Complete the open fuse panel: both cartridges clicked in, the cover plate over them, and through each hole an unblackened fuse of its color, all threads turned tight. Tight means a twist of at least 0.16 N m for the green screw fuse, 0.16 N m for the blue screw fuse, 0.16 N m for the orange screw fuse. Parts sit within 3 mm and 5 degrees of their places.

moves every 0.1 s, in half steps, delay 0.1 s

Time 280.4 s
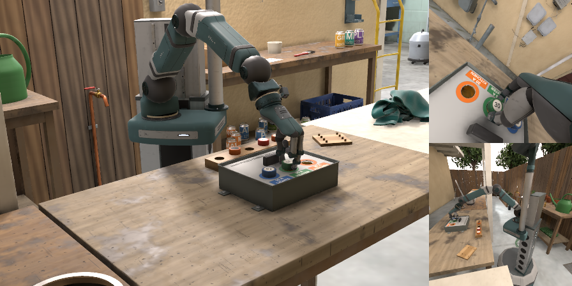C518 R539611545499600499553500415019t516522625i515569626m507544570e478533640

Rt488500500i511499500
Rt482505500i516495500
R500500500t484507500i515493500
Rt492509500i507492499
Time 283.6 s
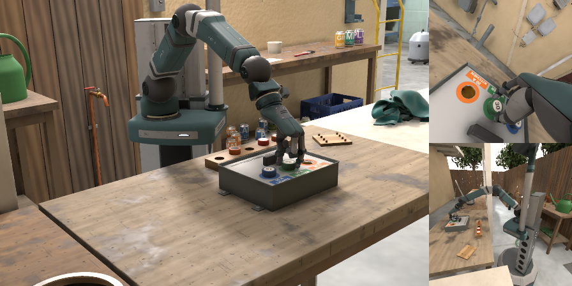C518 R539611545499600499553500415012t504527625i527564626m507544570e478533640

Rt513510497i493490496
Rt511512497i494489497
Rt509513497
Rt504499500i498501500
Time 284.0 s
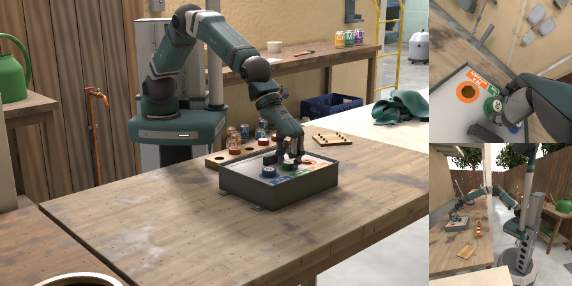C518 R539611545499600499553500415017t513524625i517567626m507544570e478533640

Rt502495500i499504500
Rt500495500i500504500
R500500500t494497500i505502500
Rt487501500i513499500
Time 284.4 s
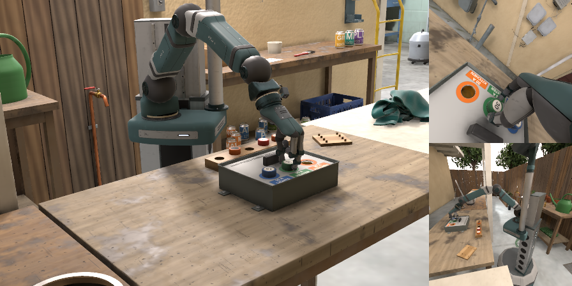C518 R539611545499600499553500415023t516520625i515571626m507544570e478533640

Rt482506500i517494500
Rt486509500i514492500
Rt494510499i505491499
Rt504512499i497489498
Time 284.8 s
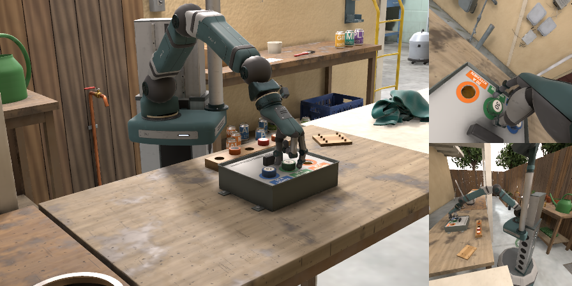C518 R539611545499600499553500415017t499523625i531566626m507544570e478533640

Rt509513499i493487497
Rt510507500i494490498
Ri494491498
Rt510505499i493492497
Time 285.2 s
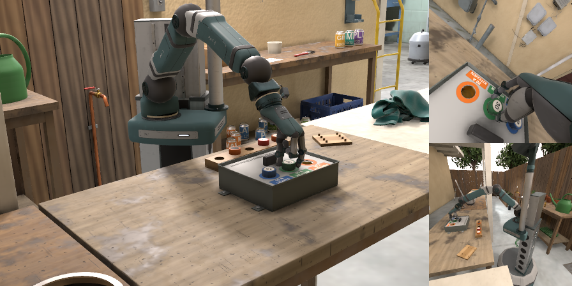C518 R539611545499600499553500415007t501531625i531561626m507544570e478533640

Rt511506499i492492497
Rt512507498i492491496
Rt512508498i492491496
Rt513510497i493490496
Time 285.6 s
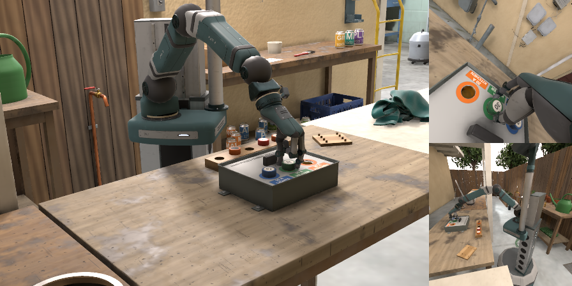C518 R539611545499600499553500415013t505527625i525564627m507544570e478533640

Rt512511497i494489497
Rt510512497i496488497
Rt505499500i497500500
Rt503496500i498503500
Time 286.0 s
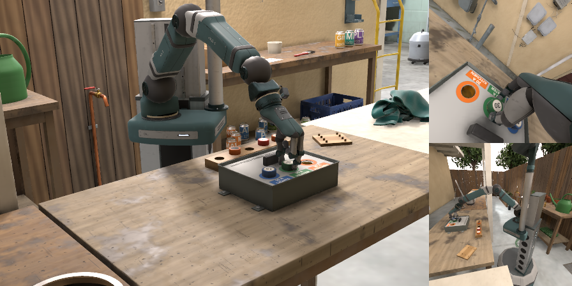C518 R539612545499600499553500415017t515524625i516567626m507544570e478533640

Rt502495500i499504500
Rt497497500i503503500
Rt489500500i510500500
Rt483504500i516496500
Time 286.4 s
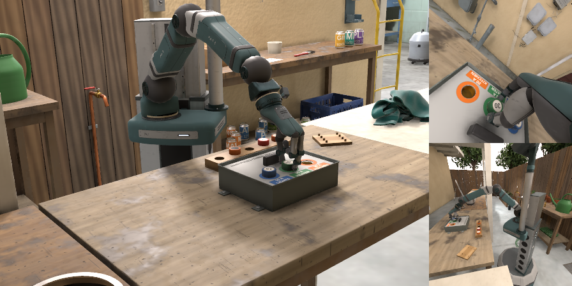C518 R539611545499600499553500415023t517520625i515571626m507544570e478533640

Rt483507500i516493500
Rt491509499i509492499
Rt500511499i500490498
Rt507513499i494488497
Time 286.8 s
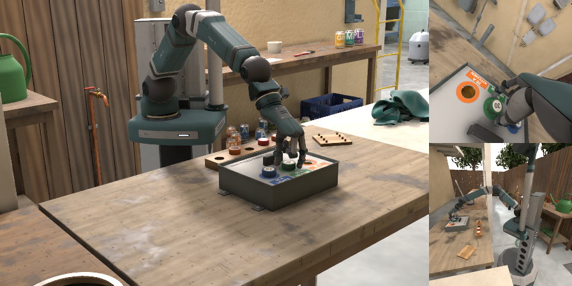C518 R539611545499600499553500415014t498525625i533565626m507544570e478533640

Rt508512499i493488497
Rt510507500i494491498
Ri494492498
Rt512506499i493492497
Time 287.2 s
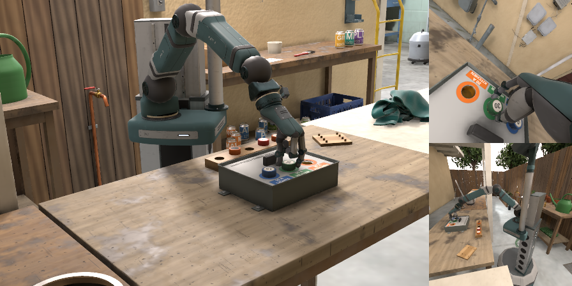C518 R539611545499600499553500415007t500530624i531561626m507544570e478533640

Rt512507498i492492496
Rt513508498i492491497
Rt513509498i492491497
R497500500t513511498i493490497
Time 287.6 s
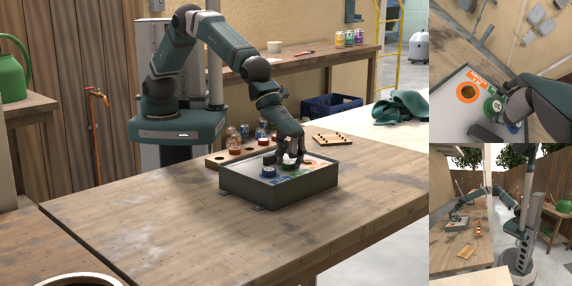C518 R539611545499600499553500415014t506526625i524565626m507544570e478533640

Rt512511497i494489497
Rt511512497
Rt507497500i497502500
Rt506495500i498505500
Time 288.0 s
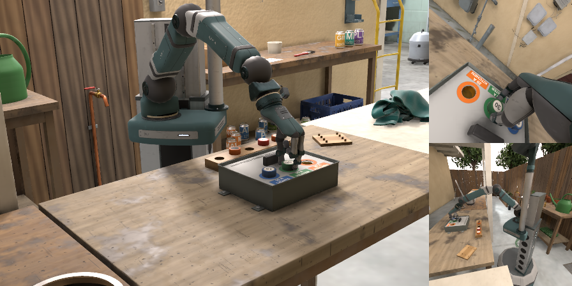C518 R539611545499600499553500415016t511524625i516567626m507544570e478533640

Rt503495500i500504500
Rt494498500i507502500
R498500499t485502500i514497500
Rt482507500i517494500
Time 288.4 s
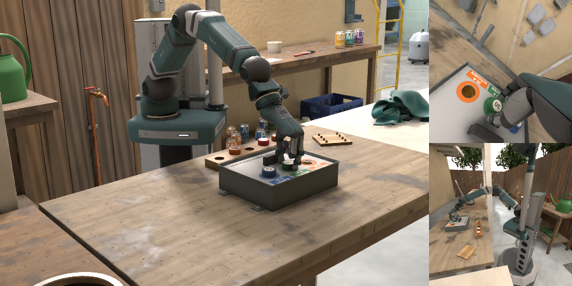C518 R539611545499600499553500415023t515519625i516571626m507544570e478533640

Rt487508500i512492499
R500500500t497510500i504491499
Rt505512500i496488498
Rt509513499i493487497
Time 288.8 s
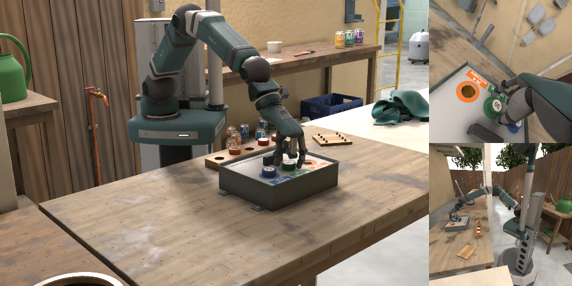C518 R539612545499600499553500415012t498527625i533563626m507544570e478533640

Rt510508499i494490497
Rt509505499i494491497
Rt510505499i493492497
Rt511505499i491492497
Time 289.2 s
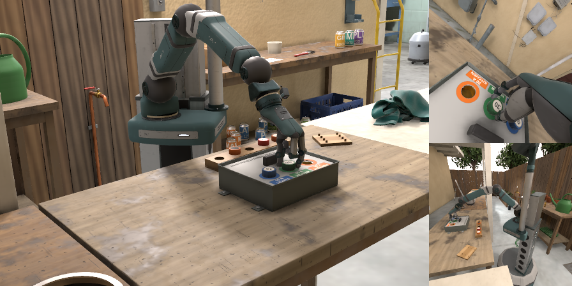C518 R539612544499600499553500415006t501531624i531561626m507544570e478533640

Rt513505499i491492497
Rt515506499i491492497
Rt517507499i493491497
Rt516509498i494490497
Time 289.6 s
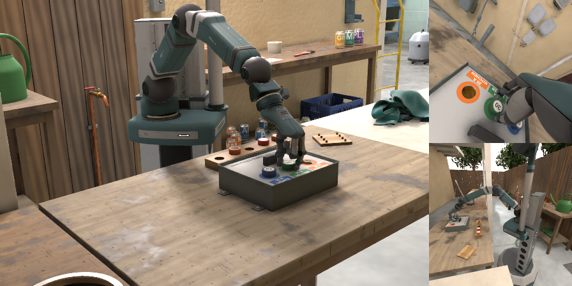C518 R540612545499600499553500415012t503527624i523564626m507544570e478533640

hold
Rt511509498i497490497
Rt509502500i498497499
Rt509495500i498504499
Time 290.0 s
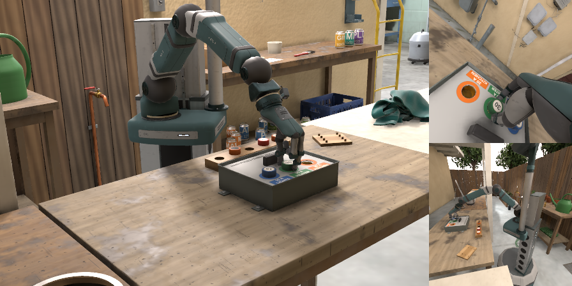C518 R539612544499600499553500415016t509525624i516566626m507544570e478533640

Rt509495501i499505500
Rt504496500
Rt500498500
Rt498499500i501501500
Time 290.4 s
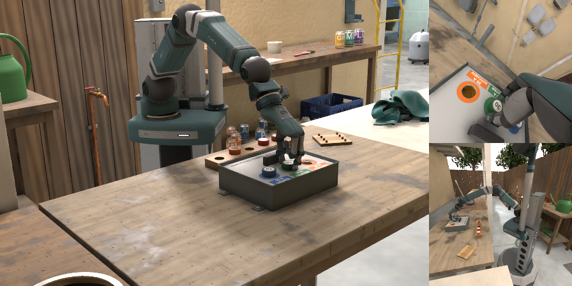C518 R539612545499600499553500415023t517519625i514571626m507544570e478533640

Rt499500500i500501500
Rm500500501
Rt499502500i500501499m499499504
hold
Rt499500500i500503500
R500500500499496502500i500502500m500500501
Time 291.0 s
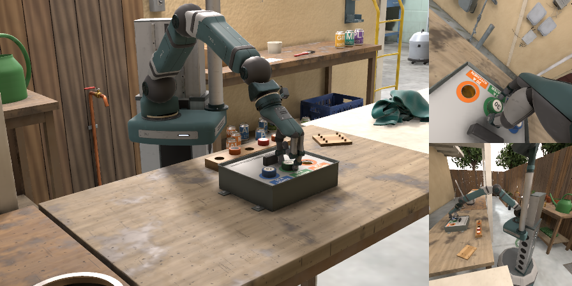C518 R539612545499600499553500415023t515520625i515572625m506543573e478533640

R502500501496490505500
R502500501494484508500t500499500
R500502503492482511500
R502502504492482511500
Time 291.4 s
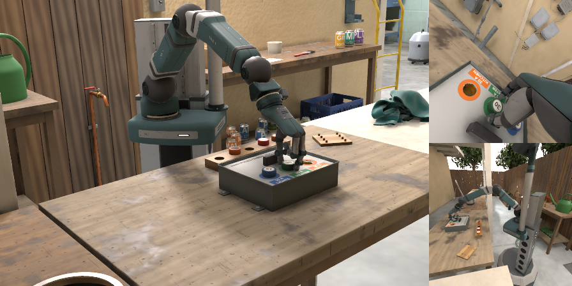C518 R539612545495600496559500419024t515519625i515574625m506543574e478533640

R503500502493482510500
R503500502494486508500
R500502503495490506500
hold
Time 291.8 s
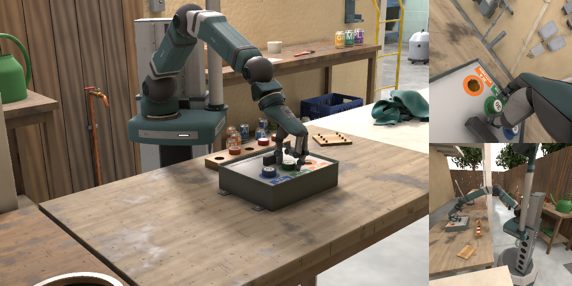C518 R539612545488599489569500428025t515519625i515574625m506543574e479533641

hold
R500498500500500500500t500502500i500499500
R500498500498500499500t500506500i500495500
hold
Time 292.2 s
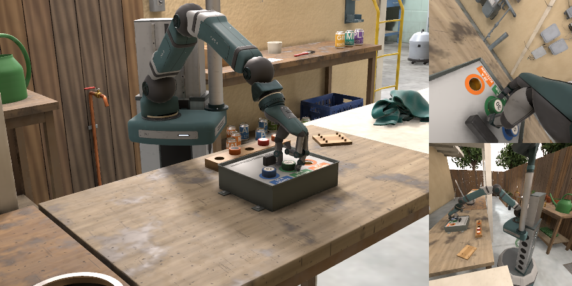C518 R539612545487598488570500429024t515520625i515574625m506543574e479533641

Rt500505500i500495500
Rt500500499i500495500
Ri500497500
Rt501512498i501490498m500500499
R500500500502504497500t502523494i503480494m500500497
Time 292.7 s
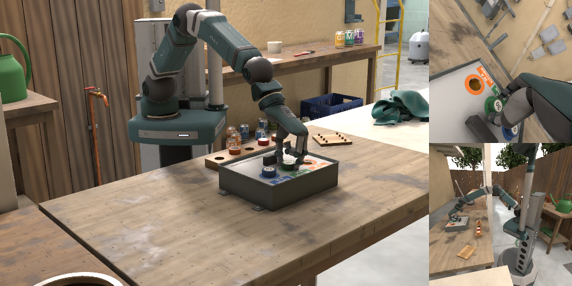C518 R539612545488598487570500429019t515522624i515569626m506543574e479533641

R498500499505510494500t503531490i504473489
R500500497507518490500t503529490i504473490m500500497
R498498496511522488500t503530490i504473490m500500497
R495498496511526485500m500500497
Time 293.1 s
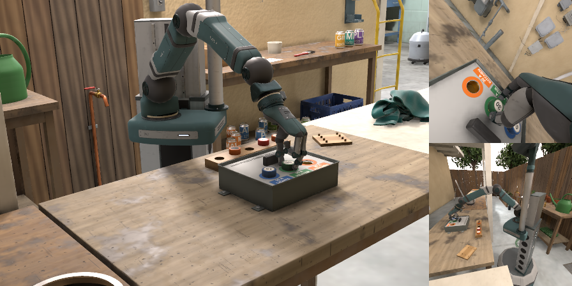C518 R539612545493600494561500421015t513525624i515567625m506543570e478533641

R495498496510528483500t506530490m500500497
R495498496510528483500
R494500495510528483500t510530490m500500497
R491500496508528481500
